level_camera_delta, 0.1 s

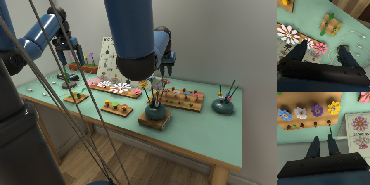R 121 324 785, 17 89 41, -93 1 36, 26. L -354 244 800, 2 99 10, -98 0 20, 94. Base. Camera 455, -3 48 88, 100 7 0

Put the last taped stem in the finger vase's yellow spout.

R481513507509497498500 L500500500 B500500500
